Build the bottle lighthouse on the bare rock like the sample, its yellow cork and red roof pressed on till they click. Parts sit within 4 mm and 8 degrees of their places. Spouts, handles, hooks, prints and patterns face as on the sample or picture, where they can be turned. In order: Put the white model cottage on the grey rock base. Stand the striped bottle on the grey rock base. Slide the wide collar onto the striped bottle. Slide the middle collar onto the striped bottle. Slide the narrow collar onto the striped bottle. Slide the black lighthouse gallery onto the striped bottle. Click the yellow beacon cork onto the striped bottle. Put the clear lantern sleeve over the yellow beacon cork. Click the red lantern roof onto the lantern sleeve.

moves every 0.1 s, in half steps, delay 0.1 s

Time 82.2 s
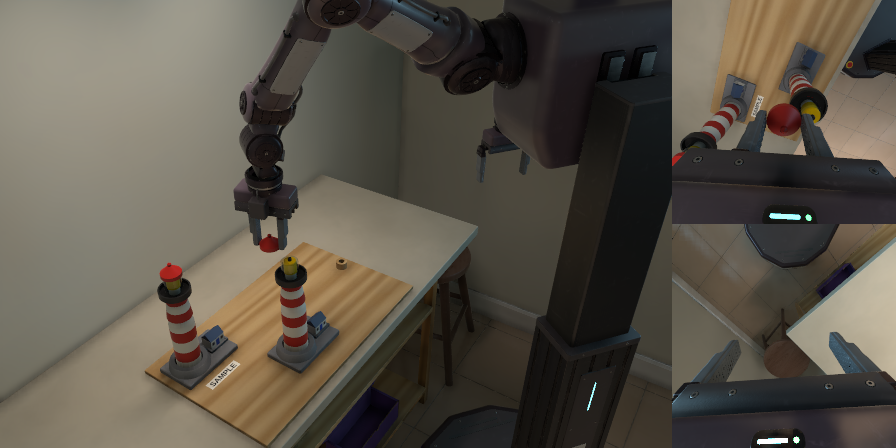C534 R597705601500600500405500470110e660668538 L462683501500600500595500470042e496554471

L539506480
L518518490
L507514497
hold
L504498498
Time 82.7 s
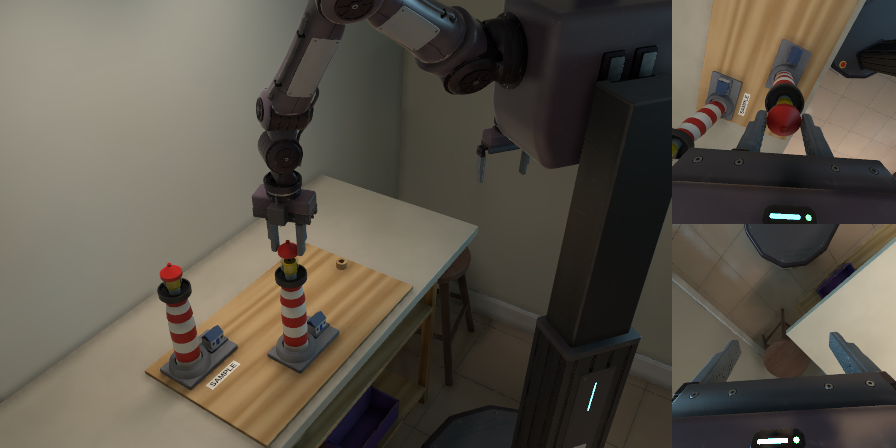C534 R596705601500600500405500470110e660668538 L469685498500600500596500471042e499552468

hold
hold
hold
L501506498
L501512498
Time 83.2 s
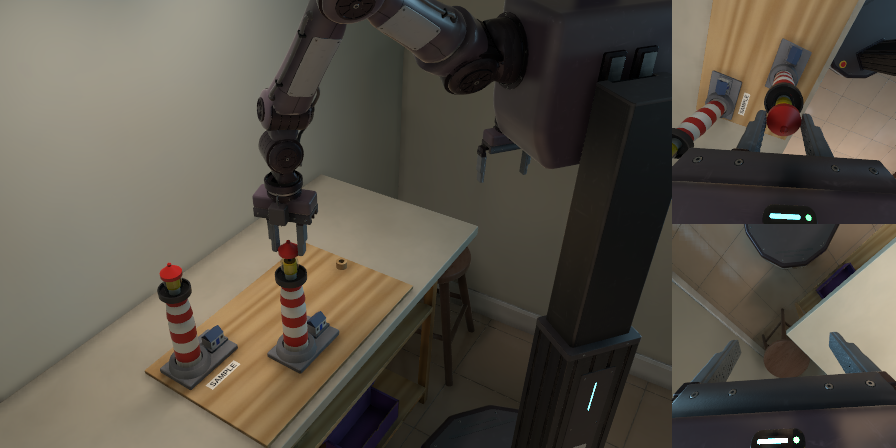C534 R597705600500600500405500470110e660668538 L470685498500600500596500471042e500552468

L503512499
L503512499
L504512498
L504510498
hold
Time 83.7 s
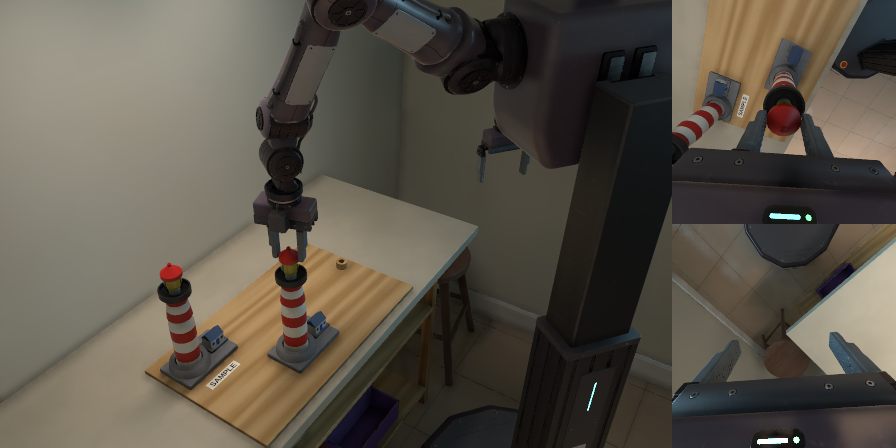C534 R597705601500600500405500470110e660668538 L470689498500600500596500471042e497554469

hold
hold
L503508499
L503516499
L504518498
L501522498500500500500
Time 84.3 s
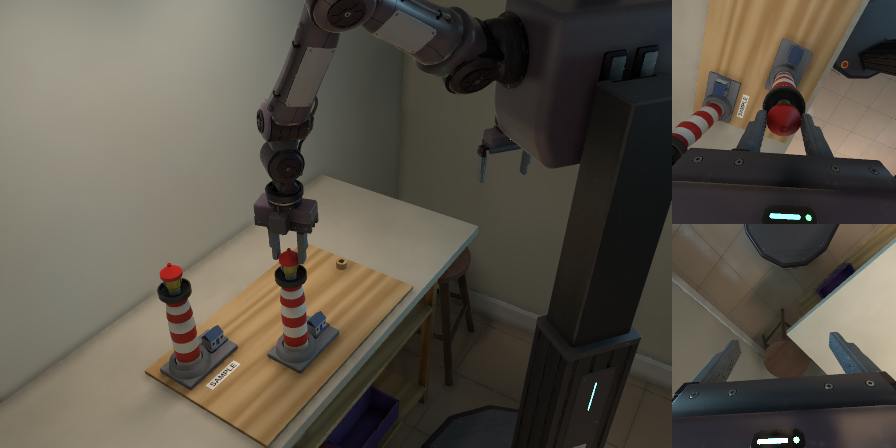C534 R597705600500600500405500470110e660668538 L470689498500600500596500471042e496555469

L501524498
L501520498
L502510497
L504500498
L504492498
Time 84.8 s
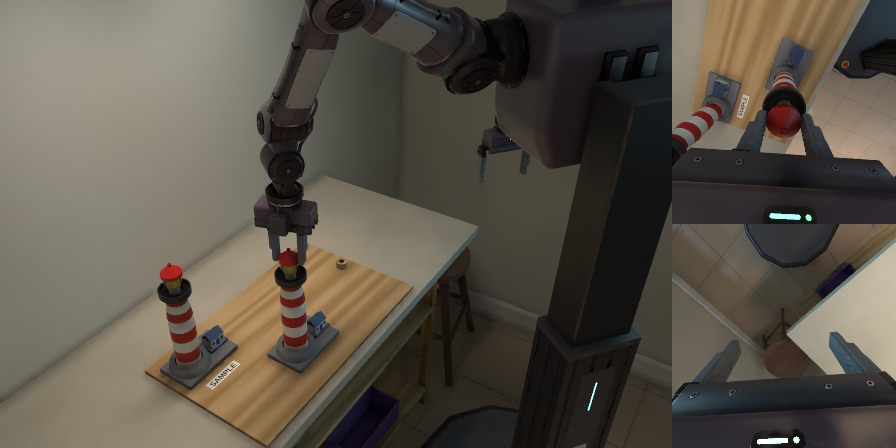C534 R597706601500600500405500470110e660668539 L469690498500600500596500471042e496556470

L504486498
L506486499
L506490499
hold
hold
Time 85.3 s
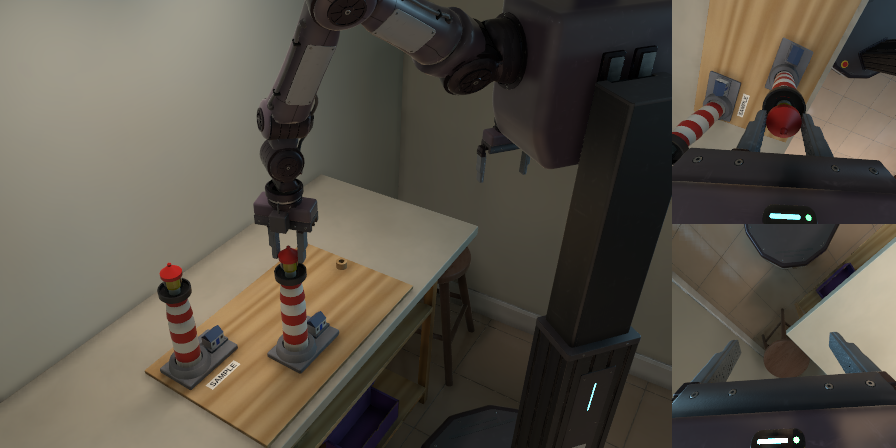C534 R597705600500600500405500470110e660668538 L469689498500600500596500471042e497554469

hold
L503504499
L503510499500500500513
L504506498
L504500498
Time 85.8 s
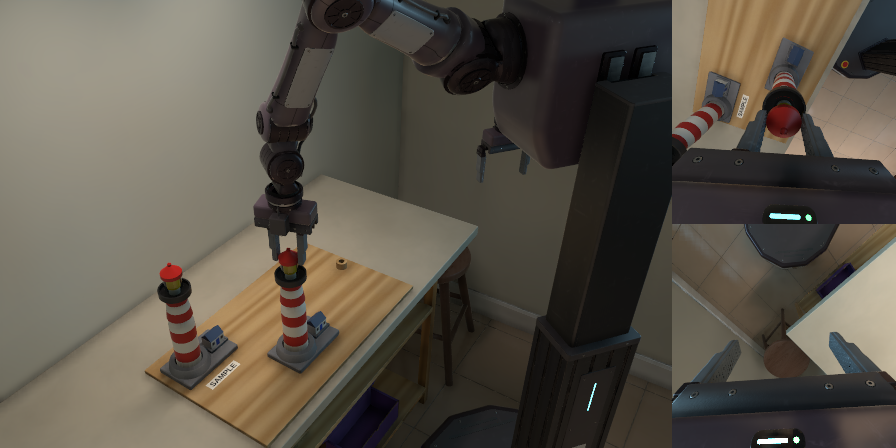C534 R597705600500600500405500470110e660668538 L469690498500600500596500471042e496555470

hold
hold
hold
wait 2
L503482499500500500524
L503464499e521482490
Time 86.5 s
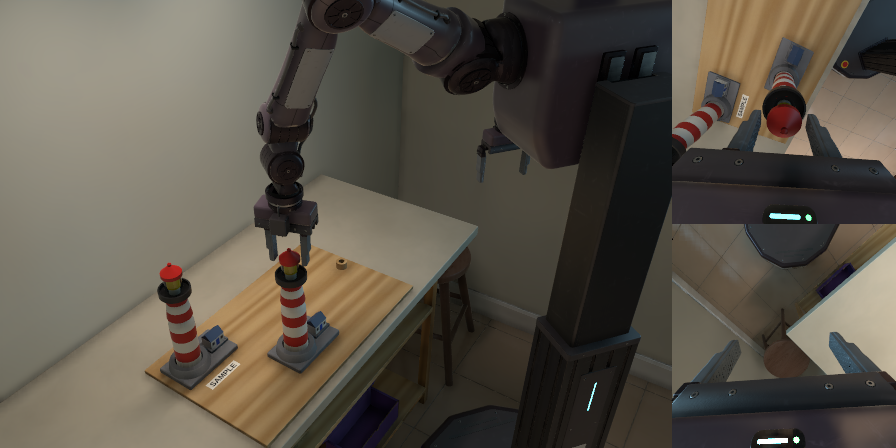C534 R597705600500600500405500470110e660668538 L469690498500600500596500471055e496555470

L506454502
L510452507
L519458519
L529466536
L540476552
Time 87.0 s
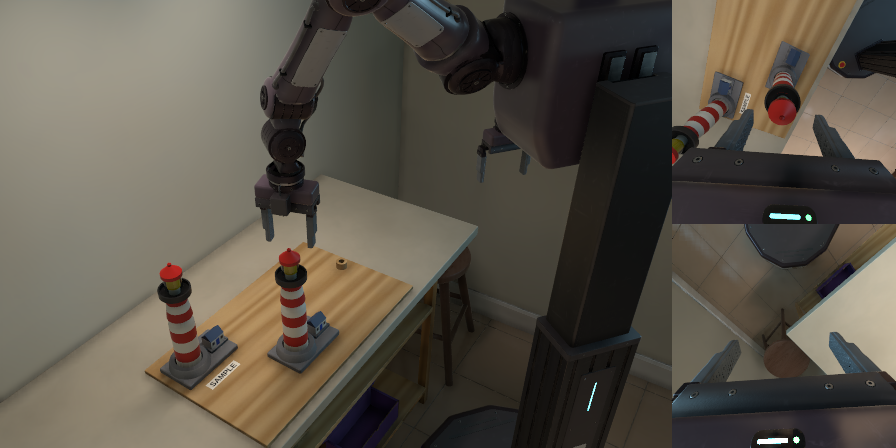C534 R597705600500600500405500470110e660668538 L471679500500600500596500471079e503549468

L545484560
L538490548
L527494532
L516498515
L507498504
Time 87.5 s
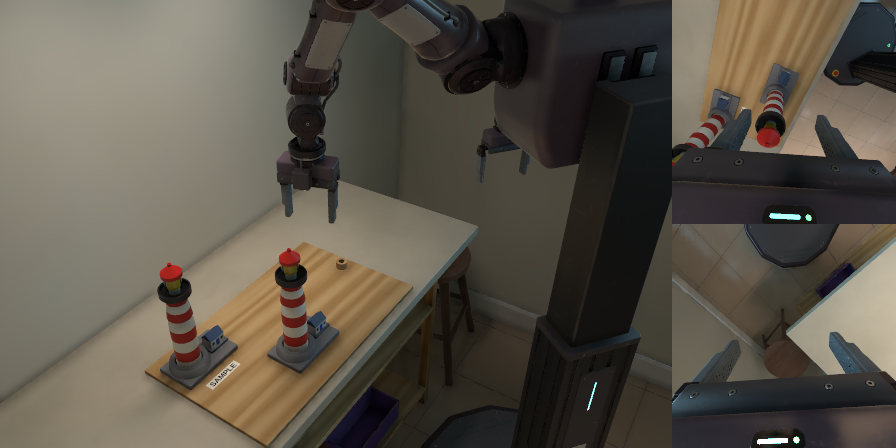C534 R597705601500600500405500470110e660668538 L480675513500600500596500471079e502549469

hold
hold
hold
hold
hold
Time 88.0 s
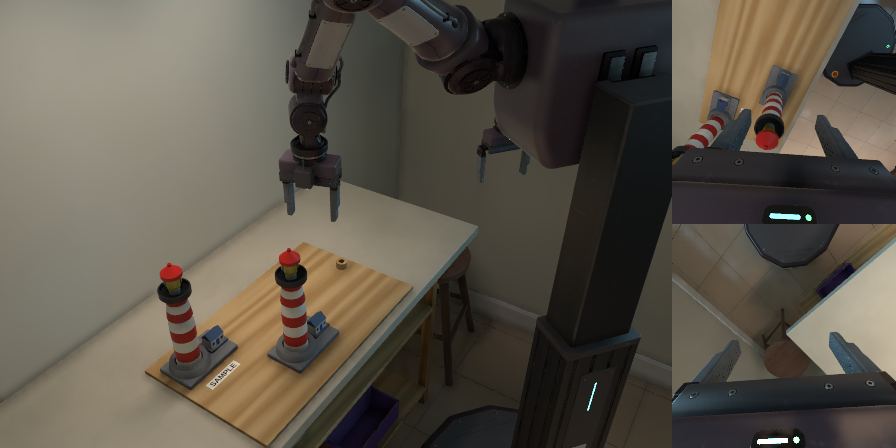C534 R597705600500600500405500470110e660668538 L481675514500600500596500471079e502549469

hold
hold
hold
hold
hold
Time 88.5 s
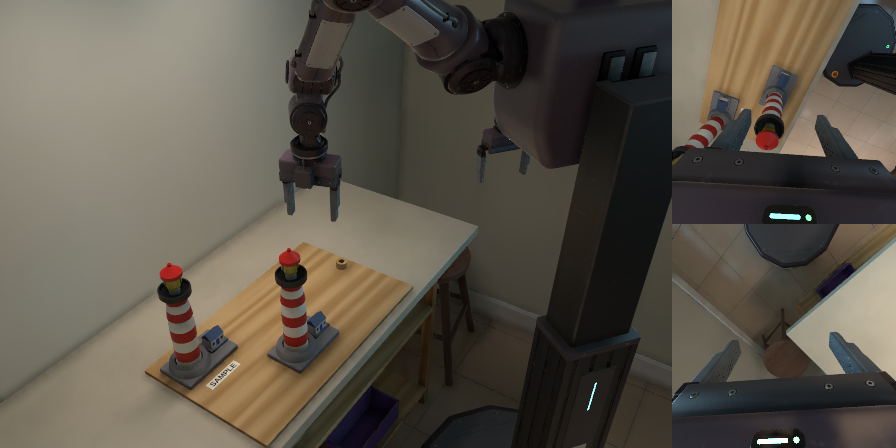C534 R597705600500600500405500470110e660668538 L481675514500600500596500471079e502549469

done
